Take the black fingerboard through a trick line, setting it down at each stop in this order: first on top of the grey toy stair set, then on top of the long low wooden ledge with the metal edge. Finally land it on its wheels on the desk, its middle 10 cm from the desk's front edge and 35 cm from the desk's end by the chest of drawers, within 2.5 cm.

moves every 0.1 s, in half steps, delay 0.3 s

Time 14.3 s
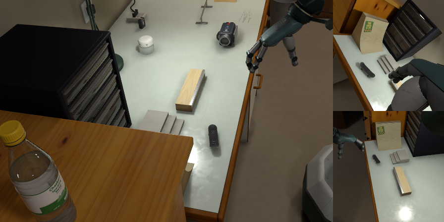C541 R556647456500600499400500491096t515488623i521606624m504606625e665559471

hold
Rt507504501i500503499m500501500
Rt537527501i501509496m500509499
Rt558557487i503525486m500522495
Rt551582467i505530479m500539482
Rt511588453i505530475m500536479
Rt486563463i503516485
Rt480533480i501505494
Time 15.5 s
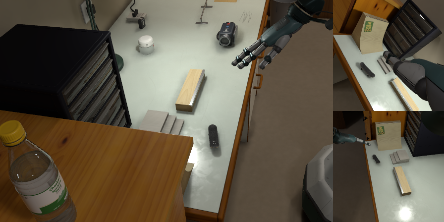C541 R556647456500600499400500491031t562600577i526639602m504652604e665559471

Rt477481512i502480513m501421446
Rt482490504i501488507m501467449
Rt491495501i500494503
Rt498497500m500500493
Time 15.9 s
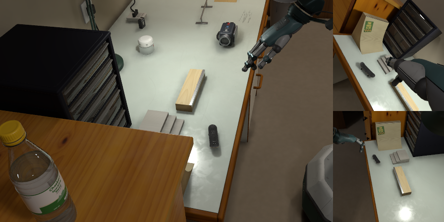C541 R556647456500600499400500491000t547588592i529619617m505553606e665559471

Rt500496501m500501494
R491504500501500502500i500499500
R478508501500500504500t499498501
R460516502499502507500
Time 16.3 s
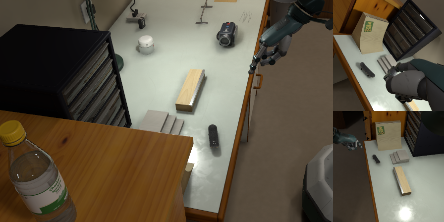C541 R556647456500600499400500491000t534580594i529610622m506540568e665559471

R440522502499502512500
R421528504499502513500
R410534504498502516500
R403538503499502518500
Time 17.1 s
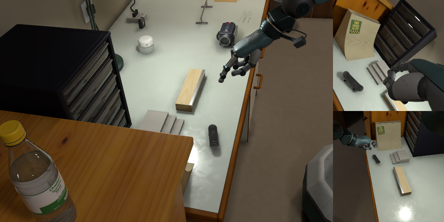C541 R531656457485599498401485493000t533578595i529610622m506540564e642567469

R399538505499502518500
R399538505500502515500
R399536505500502511500
R402542506
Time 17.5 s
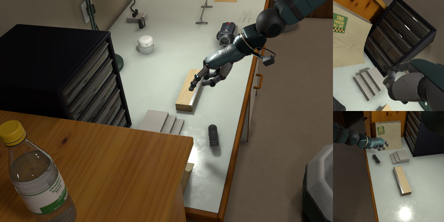C541 R509664458473596498404473494000t533578595i529610622m506540564e625579469

R407550506500502500500
R418556508500502496500
R434558509501502493500
R456552509500500491500
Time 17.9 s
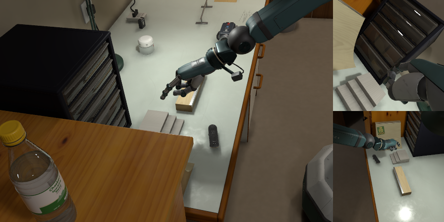C541 R488673459468595498405468495000t533578595i529610622m506540564e610597469

R472540506501500493500
R485522505500500496500
hold
hold
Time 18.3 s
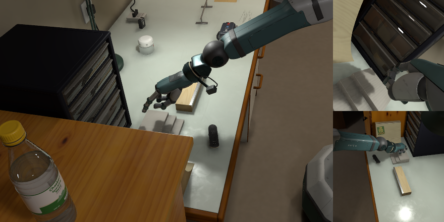C541 R476684460475597499403475496000t533578595i529610622m506540564e601616469

hold
R500500500
R498502501
R495504504
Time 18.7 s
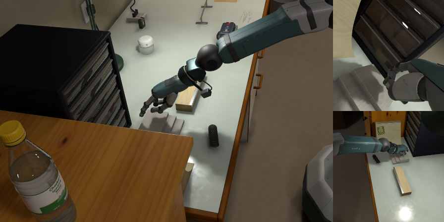C541 R475686461476597499403476496000t533578595i529610622m506540564e600618469

R493506505500502500500
R492508506
R491508504
R490506502
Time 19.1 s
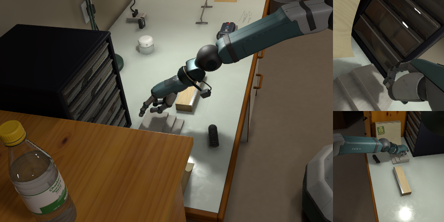C541 R474687461476597499403476497000t533578595i529610622m506540564e599620470

R494508501
R496508502
R500510500
R500510500
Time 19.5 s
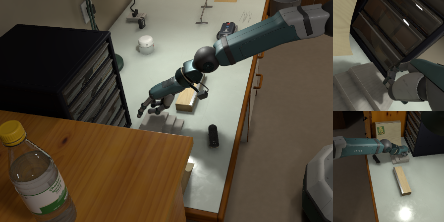C541 R472689462476597499403476497000t533578595i529610622m506540564e598624470

R500510500
R500510500
R500510500
R500510500
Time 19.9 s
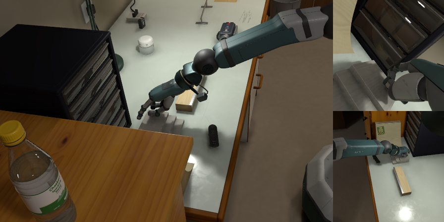C541 R472691462476597499403476497000t533578595i529610622m506540564e598625470

R500510500
R502510499
R502510499
R500510500
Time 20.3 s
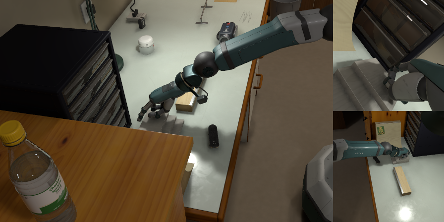C541 R472693462476597499403476497000t533578595i529610622m506540564e598627470

R500514500
R500500500
hold
hold
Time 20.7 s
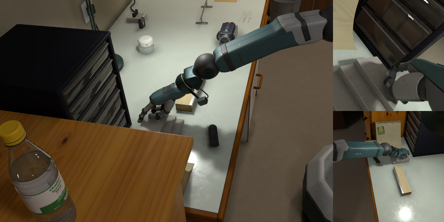C541 R472694462475597499403475497000t533579593i529610622m506540564e598627470

hold
hold
hold
R508500499
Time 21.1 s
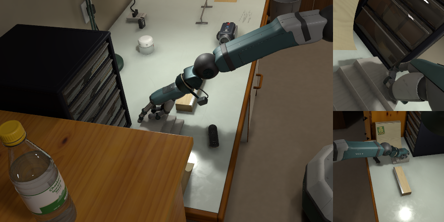C541 R472694462476597499403476497000t533578594i529610622m506540564e598627470

R517498495
R525498491500498500500
R527498492
R525498493
R525498493
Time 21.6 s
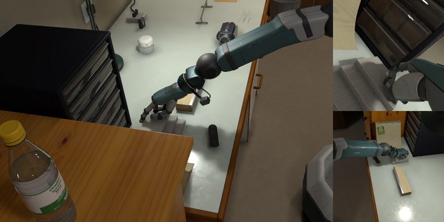C541 R475694461476597499403476497000t533578594i529610621m506540564e599621469

R525500491500498500500
R523498492
R511486495i500499500
R504468498
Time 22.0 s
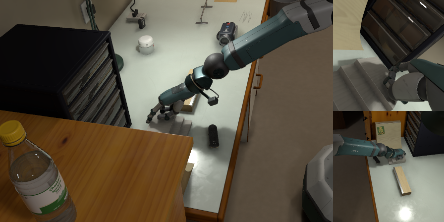C541 R480693460475597499403475496000t533578595i529610621m506540564e601614469

R510452498
R525440493501498502500
R553438486500498504500
R574444480499496507500
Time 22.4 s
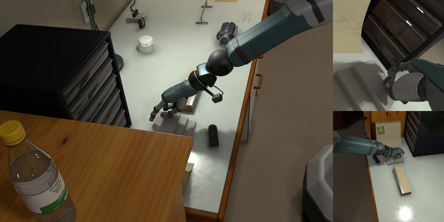C541 R483688459476597499403476495000t533578595i529609621m506540564e604608469

R578452479499496507500
R566462482500496504500
R547472488499498503500
R532482493
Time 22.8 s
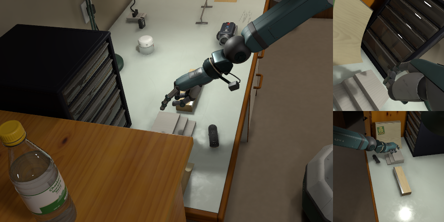C541 R496676456471596498405471493000t533578595i529609621m506540564e615590468

R517492495500498500500
hold
hold
hold
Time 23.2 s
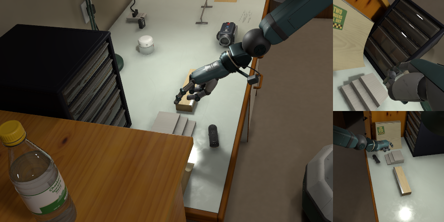C541 R503671454469595497405469492000t533578595i529609621m506540564e621583467

Rt500499502
Rt499485515i498499501m500498511
Rt493453530i495498502m499510540
Rt489426528i493497503m499541557
Rt486429514i494496502m498565547
Rt488452500i497498501m499556522
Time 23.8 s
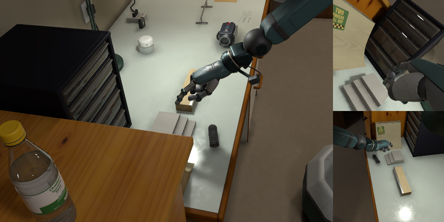C541 R503671454469595497405469492000t532571603i528609622m506538571e621583467

Rt492475495m500531503
Rt496489497m500512499
hold
Rm500502500
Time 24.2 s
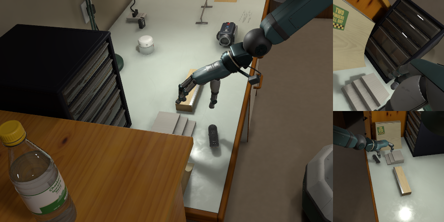C541 R503671454469595497405469492093t518495625i521606624m504599626e621583467

Rt500502501i500498501m500499500
R505498496t500517502i500484502m500488500
R514498487499498503500i500484501
R528500475500496504500t500513500i500488500m500488500
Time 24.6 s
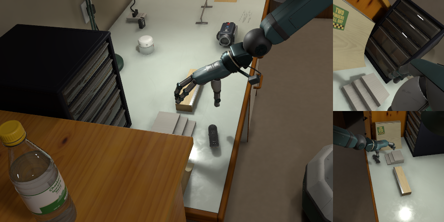C541 R503671454469595497405469492096t515488623i521606624m504606625e621583467

R540502463500492504500t500508499i500491499m500488500
R545514452501492497500t500510500i500489500m500488500
R542530447501490487500t500507500i500495500m500488500
R527544453503492477500t500505500i500495500m500495500
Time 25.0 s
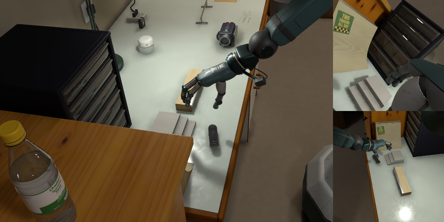C541 R509671449467594496406467489069t515505624i521589625m504591625e624580466

R507552466505494472500t500499500i500499500m501500500
R493548479505496472500t500508499i500493499m500498499
R486542489505500476500t500499500i500499500m500499500
R489530494503500481500t500511499i500493499m500495499
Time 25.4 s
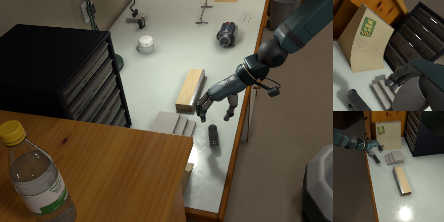C541 R515680440481598497403480483054t515512624i521581625m504581625e622582462

R492522497501500487500t500499500i500502500m500499500
R495512498501500493500
hold
hold
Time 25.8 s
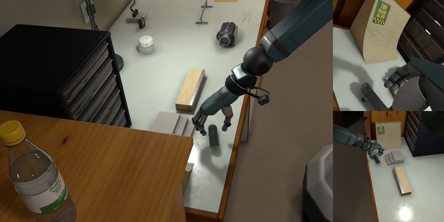C541 R513687438495600499402495482043t515519624i521576625m504578625e617589461

Rt500501500i500499500m500499500
R500502500t500503500
R500508500t500510499i500494500m500497500
R500512500t500504500i500498500m500499500
R500512500t500498500
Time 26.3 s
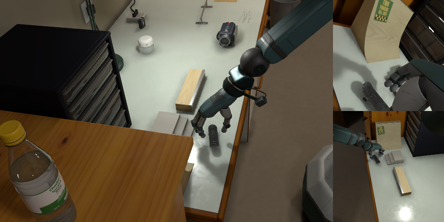C541 R513688438496600499402496482047t515516624i521578625m504578625e616589461

R500510500
R500510500i500501500
R500512500
R500512500
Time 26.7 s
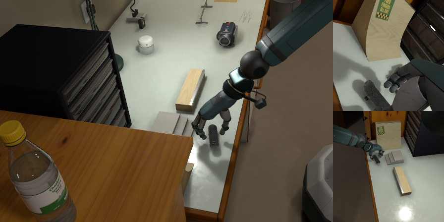C541 R513690438496600499402496482044t515518624i521576625m504577625e615591460

R500510500
R500510500
R500510500
R500508500
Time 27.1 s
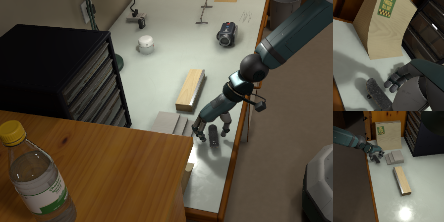C541 R513693438496600499402496482045t515517624i521577625m504577625e614592460

R500508500
R500508500
R500508500
R503510501
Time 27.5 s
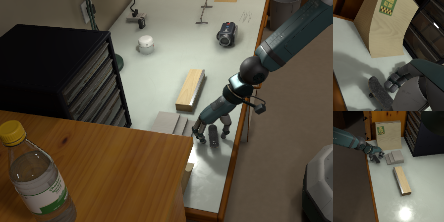C541 R513694438496600499402496482045t515517624i521577625m504577625e614593460

R500500500t500500501
R500500500
hold
hold
hold
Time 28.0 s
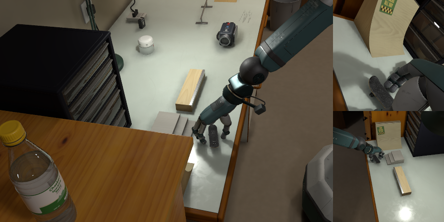C541 R513694438497600499402497482046t515516625i521577625m504577625e614593460

Rt500499500
Rt500501500i500498501m500498501
R503500501t500503499i500499500m500500501
R503496501t500504499i500499500
R500496500500500500500i500499500m500499500
Rt500502500
Ri500497500m500496499
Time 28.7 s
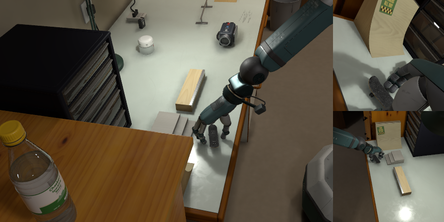C541 R513694438497600499402497482042t515519624i521575625m504577626e614592460

Rt500502501i500495500m500494500
Rt500501500i500498500m500499500
Rt500502500i500497500m500497500
Rt500505500i500495500m500495500
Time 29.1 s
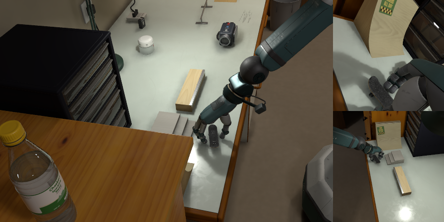C541 R513694438497600499402497482038t515521624i521574625m504574625e614592460

Rt500504500
Rt500504500i500495500m500495500
Rt500501500i500499500m500499500
Rt500501500i500499500
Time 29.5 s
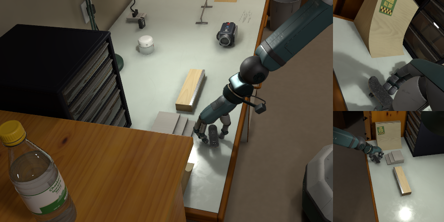C541 R513694438497600499402497482029t516525624i521569625m504569625e614592460

Rt500503499i500498499m500499499
hold
Rm500499500
Rt500502500i500498500
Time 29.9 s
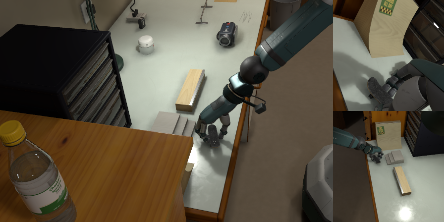C541 R513694438497600499402497482026t516526625i521567626m504567625e614592460

hold
hold
hold
hold
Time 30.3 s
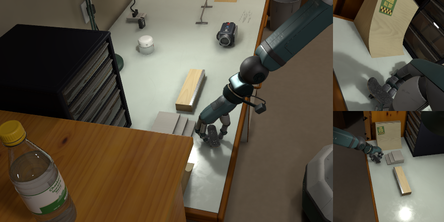C541 R513694438497600499402497482025t515526624i521567625m504566625e614592460

R502490499499500503500
R503480501499500507500
R501468502497500514500
R501458502497500519500
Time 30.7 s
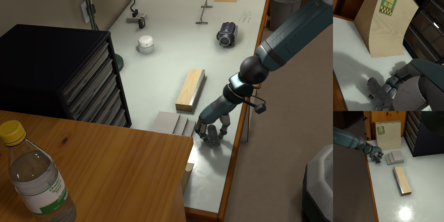C541 R513694438496600499402496482025t515526624i521566626m504566625e614592460

R499446503495500524500
R496438506495502528500
R479440516495504528500
R457448526497506528500
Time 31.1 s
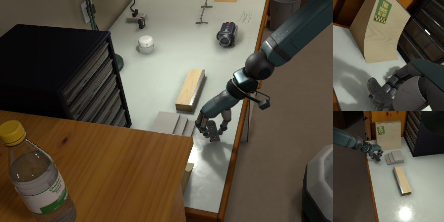C541 R513686438485599497403485482025t515526624i521566625m504566625e619586461

R434468533496506521500
R421484539497508514500
R414498544499508507500
R414502544501508502500
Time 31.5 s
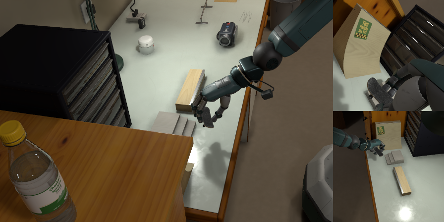C541 R506674442466594495407465486025t515526624i521566625m504566625e620585464

R425510537500506496500
R438516532500506491500
R458518523501504488500
R475516513502502490500
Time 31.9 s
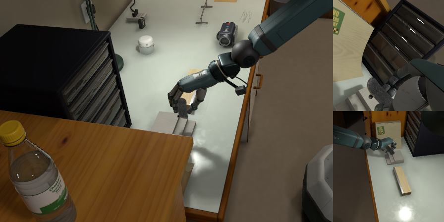C541 R488673451462592496408462492025t515526624i521566625m504566625e610596466

R489510505
hold
hold
hold
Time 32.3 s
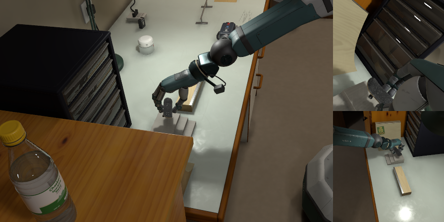C541 R480677454469595498405469493025t515526624i521566625m504566625e605605467

R500502500500500496500
R498506501500500489500
R498510501501500482500
R496512500502500479500
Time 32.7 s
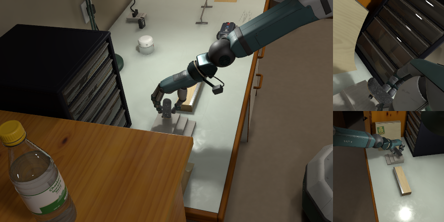C541 R480677455470595498405470493025t515526624i521566625m504566625e605605467

R496512500502500479500
R497512499501500482500
R497510499502500484500
R497510499501500487500
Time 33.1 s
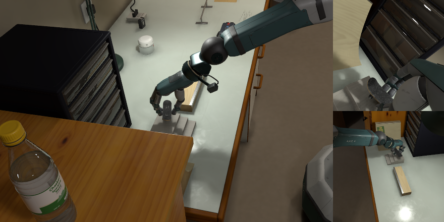C541 R479680455484599499402484493025t515526624i521566625m504566625e602612467

R498512501501500488500
R498514501500500491500
R500512500
R500510500499500498500t501502500
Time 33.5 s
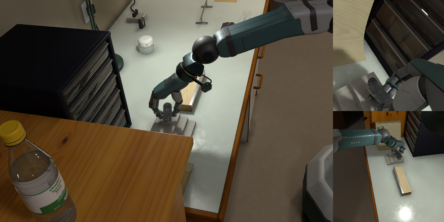C541 R479682455494600500400494493025t515526624i521566625m504566625e599622467

R500504500t500501500i500499500
Rt500499500i500501500m500501500
R500500500500500500500t500497500i500503500m500504500
Rt500495500i500506500m500506500
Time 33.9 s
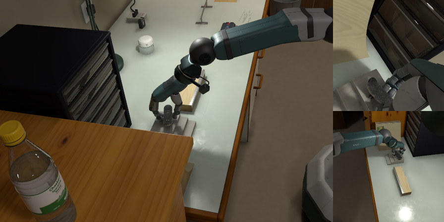C541 R479685455496600500400496493025t515526625i521567626m504566625e598627467

Rt500493500i500508500m500508500
hold
hold
hold
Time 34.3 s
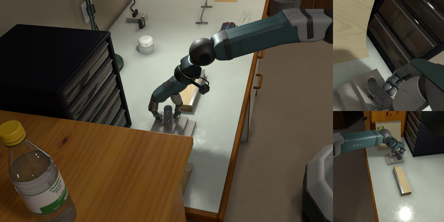C541 R479685455496600500400496493036t515521625i521572626m504572625e598627467

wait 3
Rt500502500i500498500m500498500
hold
Rt500506500i500489500m500490500
Rt500506500i500494500m500495500
Rt500505500i500494500m500495500
Rt500505500i500497500m500497500
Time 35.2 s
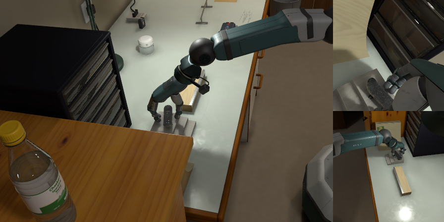C541 R479685455496600500400496493039t515520625i521574626m504573625e598627467

Rt500501500i500498500m500499500
Rt500502499i500497499m500499499
Rt500503499i500496499m500498499
hold
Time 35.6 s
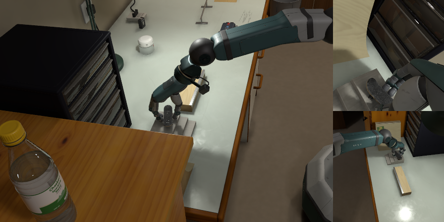C541 R479685455496600500400496493026t515526625i521566626m504566626e598627467

hold
R500496500499500503500
R503490501499500507500
R505482502499500513500
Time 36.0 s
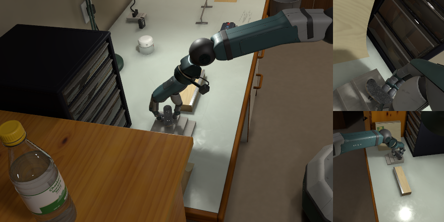C541 R479685455496600500400496493024t515526624i522565625m504565625e598627467

R506476504500500520500
R508472509498502525500
R514468516499502527500
R521466528498504529500
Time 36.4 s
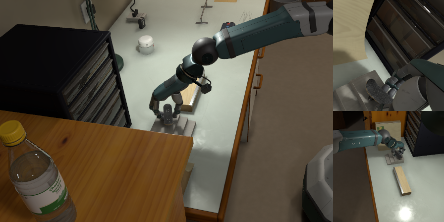C541 R480682455489599499401489493024t515526624i522565625m504565625e601615467

R529470542499506529500
R538480562500508524500
R543490579500512515500
R544498586501512506500
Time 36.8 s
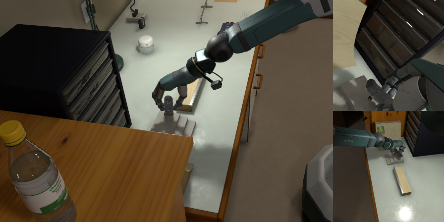C541 R482675459469595498405469496024t515526624i522565625m504565625e608599469

R544502586500512500500
R537512575499512494500
R527520560500510489500
R516524541499506487500
